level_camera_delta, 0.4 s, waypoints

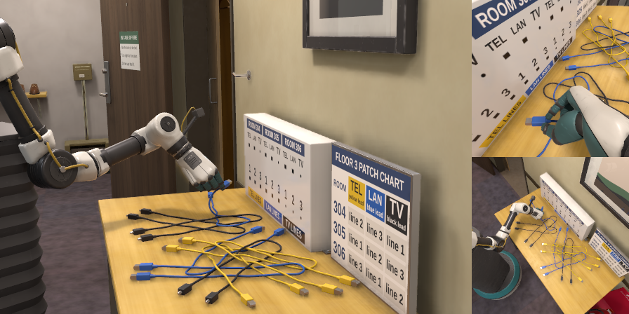R -55 416 1735, 41 72 56, 53 32 -79, 0, tips 16 36 124, 16 57 125, 7 45 63, -10 43 56, -22 42 51. Base. Camera 496, 0 19 98, 100 2 0

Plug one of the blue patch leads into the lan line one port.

R531502476508534499500t501513495i502487495m500500500r500500499l500500500 B500500500
